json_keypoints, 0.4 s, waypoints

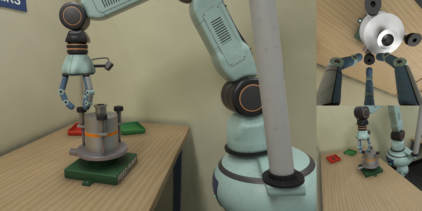R 445 150 207, 0 0 -100, -6 100 0, 38, tips 0 -27 147, 24 14 147, -24 14 147. Base. Camera 26 799 356, 25 -95 -20, -97 -26 0
{"arm": {"points": [445.5, 149.9, 327.1, 446.6, 121.2, 207.0, 443.3, 179.4, 207.2], "thumb": [0.0, -27.0, 146.5], "index": [23.5, 13.7, 147.1], "middle": [-23.6, 13.8, 147.0]}, "base": [0.0, 0.0, 0.000]}

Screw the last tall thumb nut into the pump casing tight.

{"arm": {"points": [445.4, 150.6, 327.0, 469.6, 135.1, 206.9, 420.0, 165.5, 207.1], "thumb": [0.0, -27.6, 146.6], "index": [23.5, 13.6, 147.1], "middle": [-23.6, 14.4, 147.0]}, "base": [0.0, -0.1, 0.000]}
